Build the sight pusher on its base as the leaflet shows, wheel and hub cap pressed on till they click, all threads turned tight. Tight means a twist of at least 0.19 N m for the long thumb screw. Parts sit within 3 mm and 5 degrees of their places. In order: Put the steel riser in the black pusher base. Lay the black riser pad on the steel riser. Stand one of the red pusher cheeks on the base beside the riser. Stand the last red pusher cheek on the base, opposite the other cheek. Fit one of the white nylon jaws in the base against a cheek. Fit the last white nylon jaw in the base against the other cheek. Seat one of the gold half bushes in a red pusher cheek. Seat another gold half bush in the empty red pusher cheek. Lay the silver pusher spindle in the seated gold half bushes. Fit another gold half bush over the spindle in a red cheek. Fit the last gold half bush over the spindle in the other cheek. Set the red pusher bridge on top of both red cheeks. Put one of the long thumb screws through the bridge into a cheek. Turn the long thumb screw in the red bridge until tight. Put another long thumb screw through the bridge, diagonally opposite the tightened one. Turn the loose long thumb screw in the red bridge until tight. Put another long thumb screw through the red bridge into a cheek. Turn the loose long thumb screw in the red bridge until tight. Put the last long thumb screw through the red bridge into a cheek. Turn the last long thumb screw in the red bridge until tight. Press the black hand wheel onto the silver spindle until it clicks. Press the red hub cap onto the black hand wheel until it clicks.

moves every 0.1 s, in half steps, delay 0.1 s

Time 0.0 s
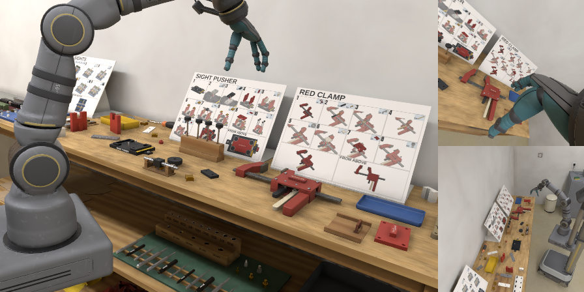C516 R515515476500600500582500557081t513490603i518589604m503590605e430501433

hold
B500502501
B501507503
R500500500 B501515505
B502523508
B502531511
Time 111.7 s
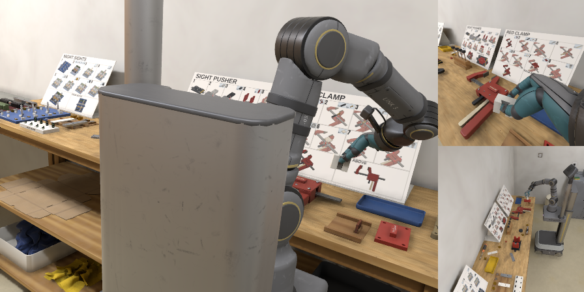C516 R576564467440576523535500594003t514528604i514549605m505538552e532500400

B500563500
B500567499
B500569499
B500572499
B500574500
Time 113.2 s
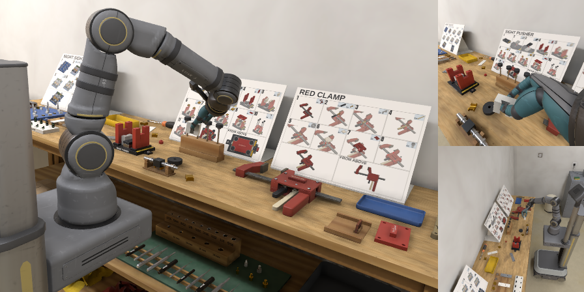C516 R482564527440576523536500593003t514528604i514549605m505538552e438500459

B500578499
B500576500
B500575500
B500573500
B500571499
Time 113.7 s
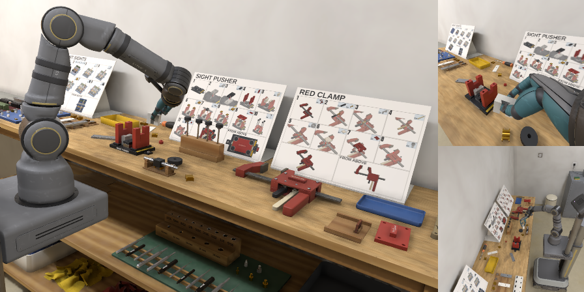C516 R449564548440576523536500593003t514528604i514549605m505538552e405500481

B500568499
B500565500
B500562500
B500558500
B500555500
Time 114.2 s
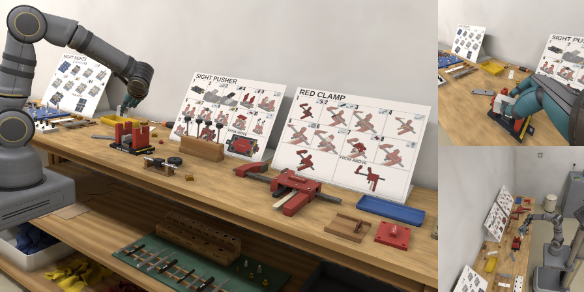C516 R418564568440577523536500593003t514528604i514549605m505538552e372500502

B500551500
B500547499
B500542499
B500538500
B500534500
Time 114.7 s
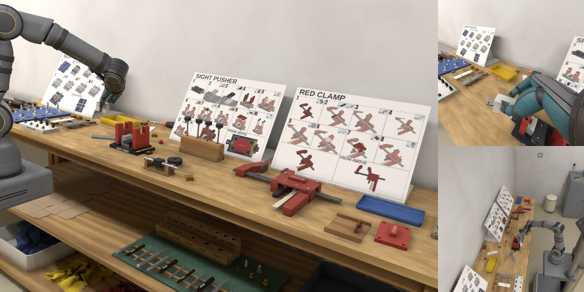C516 R400564580440577524536500593003t514528604i514549605m505538552e355500513

B500529500
B500524500
B500519500
B500514500
B500509500
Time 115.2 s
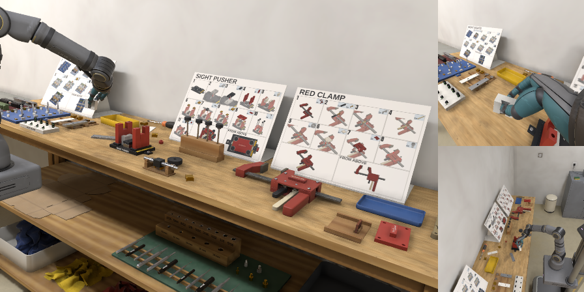C516 R388564587440577523536500593003t514528604i514549605m505538552e344500520

hold
hold
hold
hold
hold
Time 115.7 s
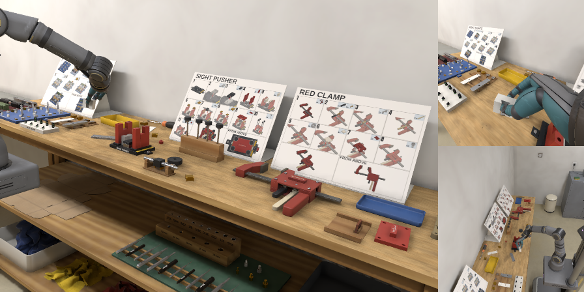C516 R386564589440576524536500593003t514528604i514549605m505538552e342500522

R501514498500496500500
R500534494500490500500
R500568485500480500500
R500598479500472500500
R499620475500466500500
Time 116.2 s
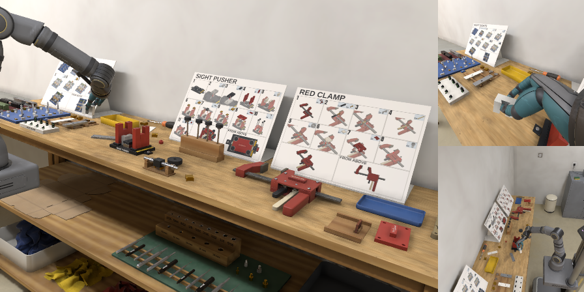C516 R386574586438577517527500596003t514528604i514549605m505538552e348502525

R497624476500464500500
R497604480498472499500
R498578487498480499500
R498546493
R499524498
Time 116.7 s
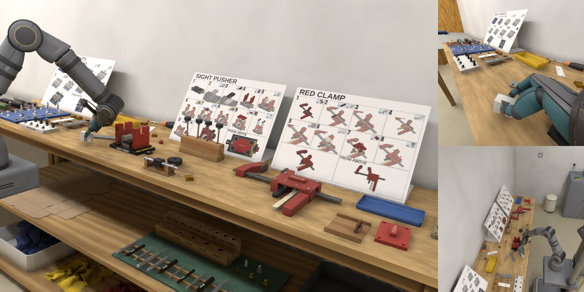C516 R385595582436576505508500600003t514528604i514549605m505538552e361509531

R500508500
hold
hold
Rt502507498i501491497
Rt501502499i500497499
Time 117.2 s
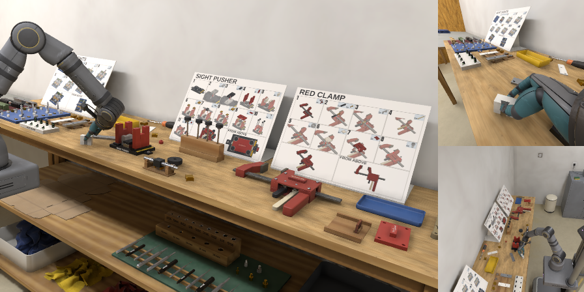C516 R385597582436577504507500600003t514528604i514549605m505538552e362510532

Rt500499500i500501500
Rt500499500
Rt500498500i500502500
Rt500497500i500502500
Rt500493500i500507500m500500501
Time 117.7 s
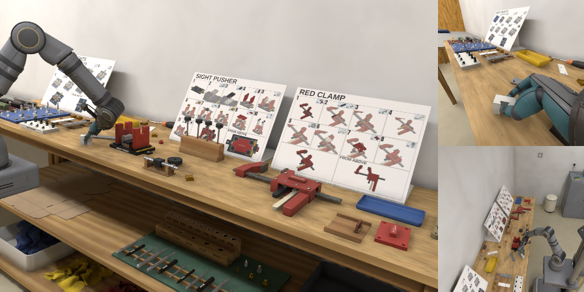C516 R385597582436577504507500600006t514526604i514551605m505538552e362510532

Rt500490501i500509500m500499505
Rt499489501i499508500m500498506
Rt499491500m500499506
Rm500500505
Rt500501500m500501504
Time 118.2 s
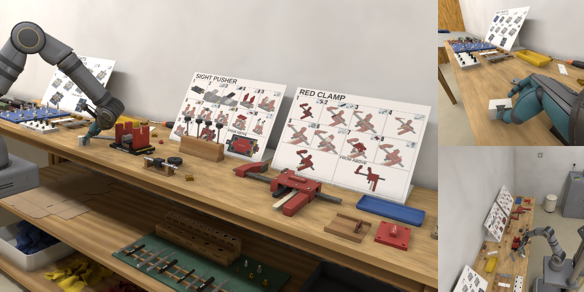C516 R385597582436577504507500600022t513513604i513561605m505536559e362510532

Rt500504500
Rt500505500
hold
hold
hold
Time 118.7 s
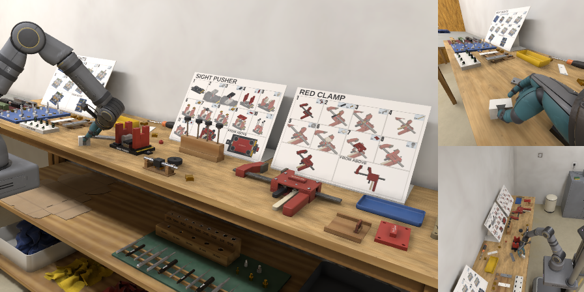C516 R385597582436577504507500600019t513517604i513561605m505537562e362510532

hold
R500490500t500494500i500506500
R498480499t500488500i500512500
R492466500495502496500t500488500i500512500
R481460501488504490500
R466464502477508485500
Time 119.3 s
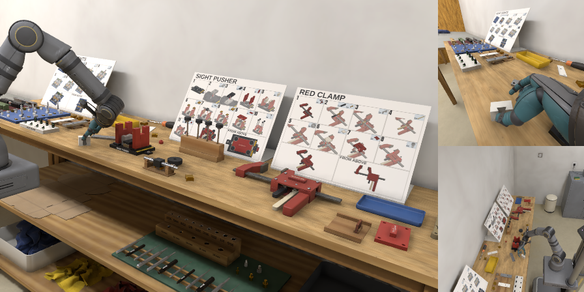C516 R384594582436577504507501600034t513508604i513571605m505537562e360509531

R453472503468510480500
R445480503464512479500
R443484502462512480500
R443484504459512482500
R443486504457512483500
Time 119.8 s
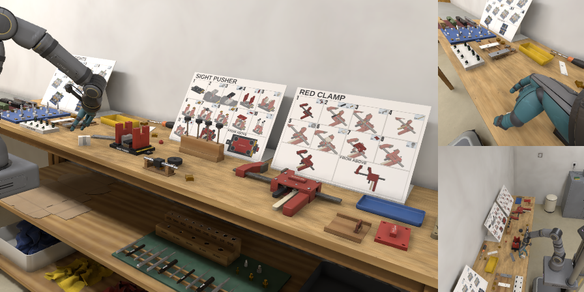C516 R375588582447584490517522596039t512504604i513574605m505537562e343501525

R444484504456514485500
R444486504458514488500
R444486504457514489500
R446486505457514491500
R462482503457516496500
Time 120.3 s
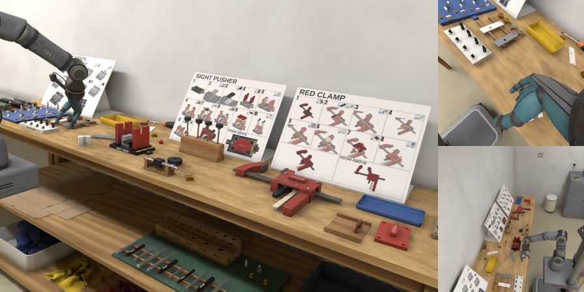C516 R362585582454583467529549582039t512504604i513574605m505537562e334499521

R482476505462520501500
R519464506472526509500
R555452506483532514500
R584442506491538516500
R596438505494542519500
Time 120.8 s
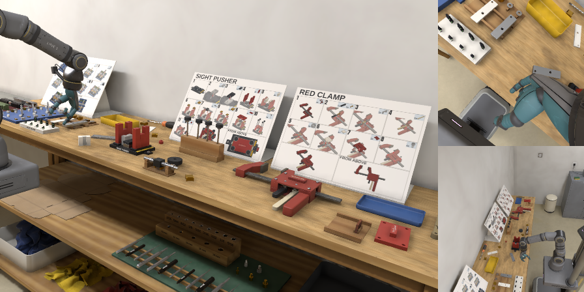C516 R360578583446572456540568561039t512504604i513574605m505537562e336500525

R603436505496542520500
R603436505498542520500
R603436505501542519500
R601436505503544520500
R601436505503542518500
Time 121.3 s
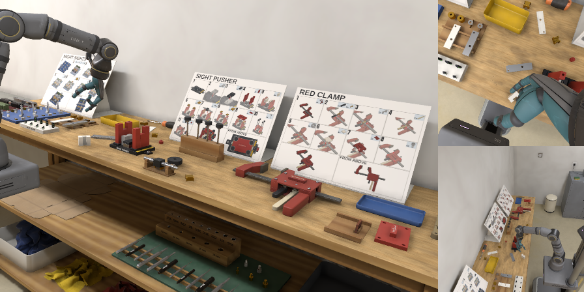C516 R384562585423560478547577544039t512504604i513574605m505537562e350505532

R597440504504542516500
R580454503502536507500
R556472500501532498500
R523498499497522482500
R497518497493516469500
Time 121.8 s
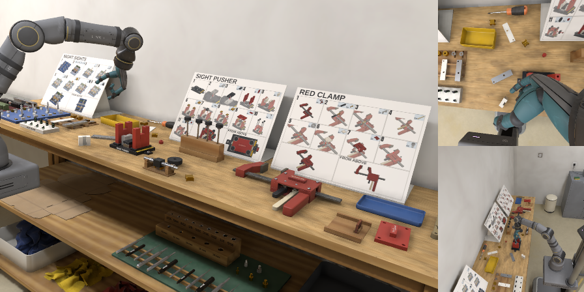C516 R401552586416555500552579532039t513504604i513574605m505537562e359509535

R478532498487510459500
R472538496484508456500
R470540495483506458500
R470542495481506457500
R470542495481508457500
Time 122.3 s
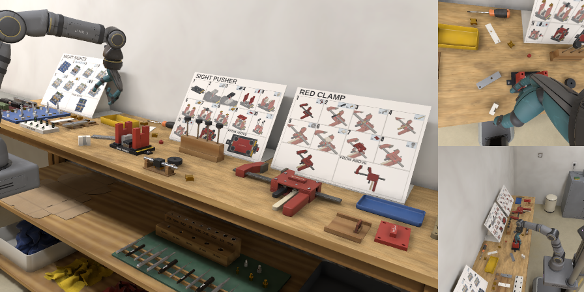C516 R398559585435576501574564519039t512504604i513574605m505537562e346503530

R471542498479508456500
R471542498479508458500
R471542498476506460500
R471544498476506460500
R471544500476506460500
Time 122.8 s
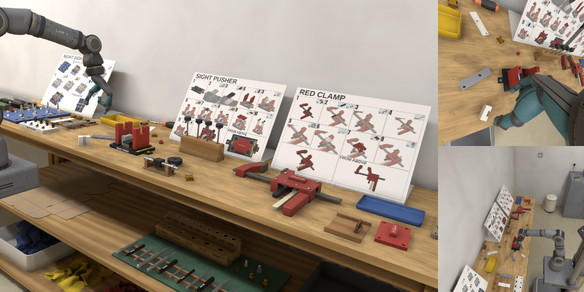C516 R392569584462592491592539506039t513504604i513574605m505537562e337500525

R469546499474508461500
R471544500473508463500
R473546498475508465500
R478546498477506470500
R484540497483504478500
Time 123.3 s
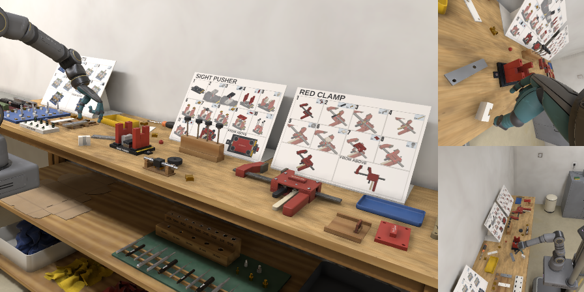C516 R386579583489596473599511496039t513504604i513574605m505537562e336500528

R492530500489502488500
R498516501
hold
hold
R501500498
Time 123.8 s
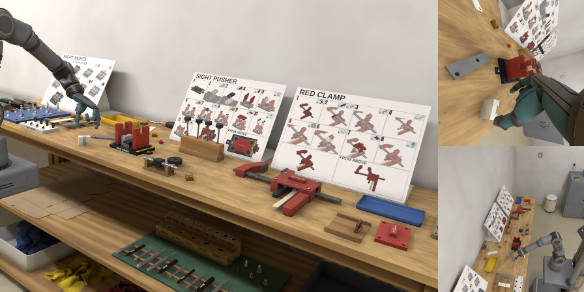C516 R384586583497594466600500493039t512504604i513574605m505537562e337502533

hold
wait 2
R500498500500496500500
R500498500500492500500
R499496498498482499500
R497496495496472499500
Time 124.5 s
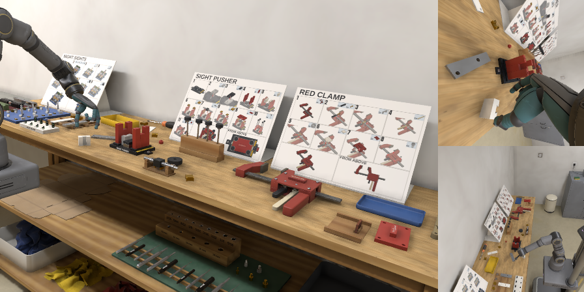C516 R384585582498594466600500495039t512504604i513574605m505537562e336502532

R493494494494464498500
R492494493494460498500
R492492493494458498500
R494494492496458499500
R493498494496462499500
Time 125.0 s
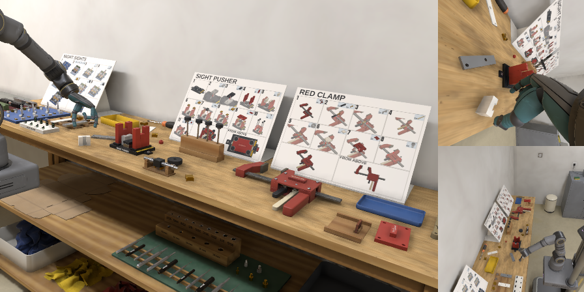C516 R383584581509593463598499521039t512504604i513574605m505537562e333500526

R495504494496468499500
R497510497496478499500
R499510498498488499500
R500508500
R500504500500498500500
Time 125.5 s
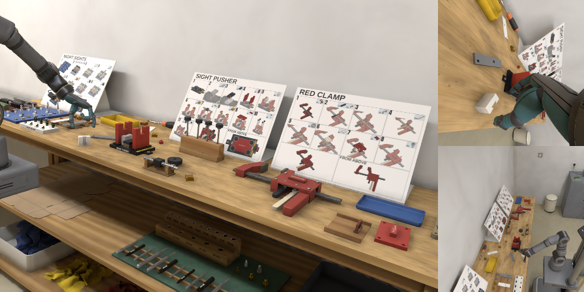C516 R382585580518591464590499543039t513504604i513574605m505537562e331499520

hold
hold
hold
R502506499
R504516499
R504528499499502502500
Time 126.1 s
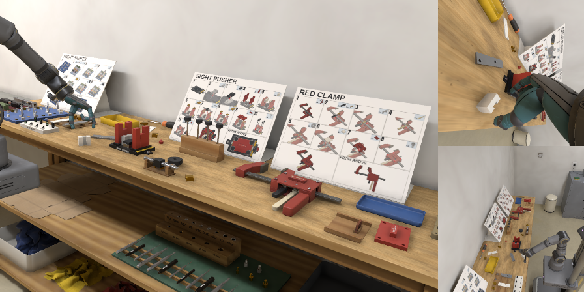C516 R382586580518591464590499543039t513504604i513574605m505537562e331499520

R504536501
R502538501
R502536501
R500528500
R500520500
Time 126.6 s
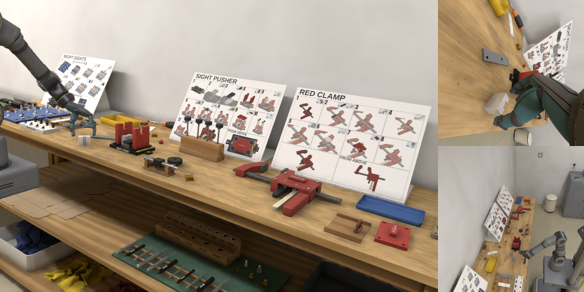C516 R382593580517591463590500543039t513504604i513574605m505537562e333500525

hold
R502504501
hold
hold
Rt500507500i500495500
hold
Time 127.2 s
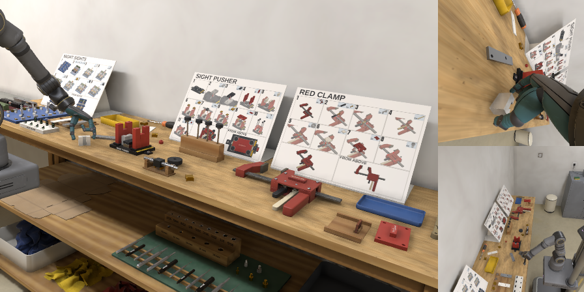C516 R382596580517591463590500543039t512504604i513574605m505537562e334500527

Ri500495500
Rt500504500i500495500
Rt500504500i500495500
Ri500495500
Rt500504500i500495500
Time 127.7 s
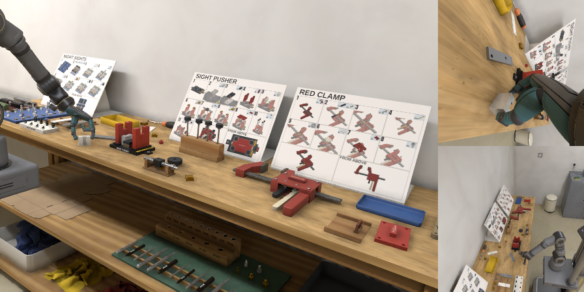C516 R382596580517591463590500543027t512512604i513567605m505537562e334500527

Rt500504500i500495500
Rt500501500i500498500
Rt501506499i501494499m500500499
Rt501511499i501489498m500500497
Rt501512498i501488498
R502496501t501513498i501487498m500500497
R502486499t501513498m500500497
R509468498500496500500
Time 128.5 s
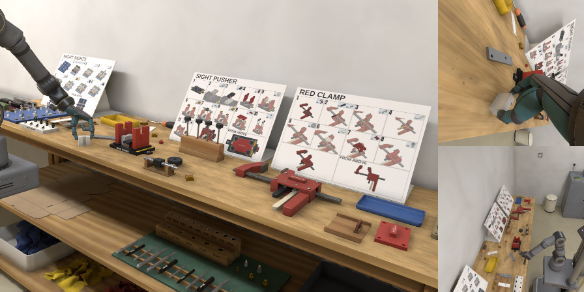C516 R382596580517591463590500543022t513515604i513563605m505537559e334500527

R521444498500492500500i501487497m500500497
R538424499500488500500
R555408497500484500500
R568404497500478500500m500500498
R578408496500474500500
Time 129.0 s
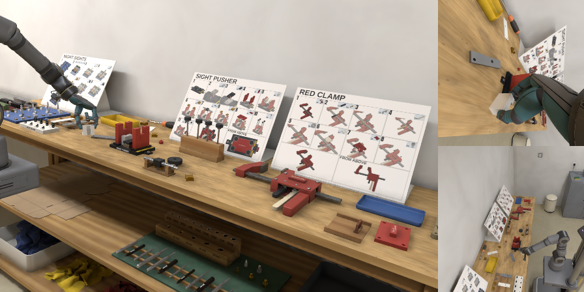C516 R387583580520591465587500549022t513515604i512562605m505537555e331499519

R589428495500468500500
R604452495500464500500t500513498m500501498
R614476494498462499500
R621490494498460499500
R612504494501462498500
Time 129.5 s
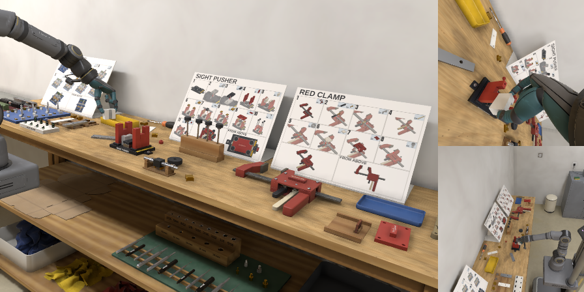C516 R408569579527592470573501568023t513515605i512562605m505538553e331499515

R596518493501468498500
R569534493501478498500
R541544495501486498500
R523548494
R514544494
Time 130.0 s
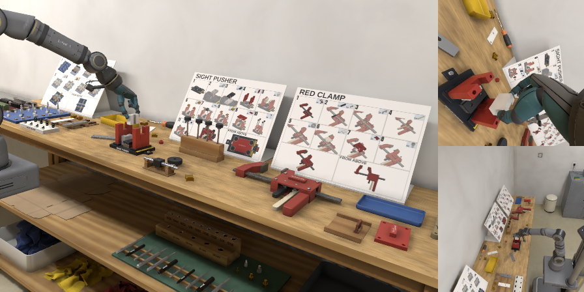C516 R428574577533591477556500583023t512515605i512562605m505538552e340500525

R514538494
R512532493
R511528493
R508520494
R507512496
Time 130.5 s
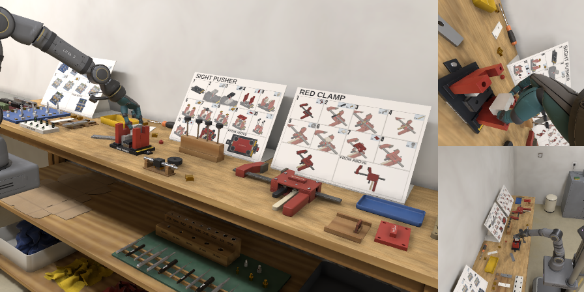C516 R430582576534591477556500583023t512515605i512562605m505538552e343501527

hold
hold
hold
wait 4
R501500502499500502500
R501502502
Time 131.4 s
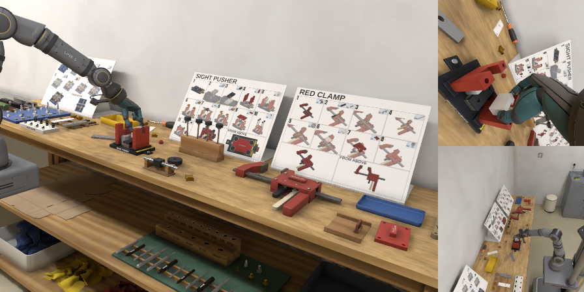C516 R431583575534591477556500583023t512515605i512562605m505538552e343502528

R503504503497500503500
R503506503
hold
R502504501
R502504499
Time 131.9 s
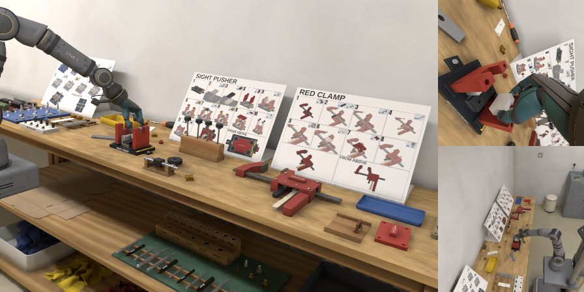C516 R431584576532592476556502583023t512515605i512562605m505538552e344502529

R502508499
R502510499
R500510500
R500512500
R500512500
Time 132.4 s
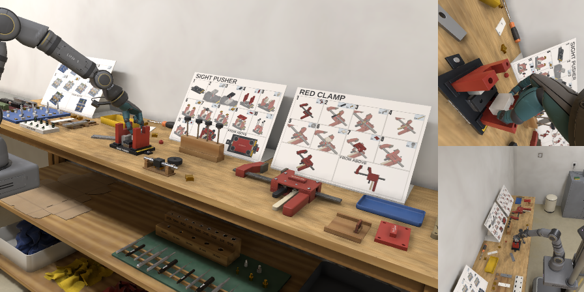C516 R431586576532592476556502583023t512515605i512562605m505538552e345502529

R500514500
R500514500
R500518500
R502520501
R502520501
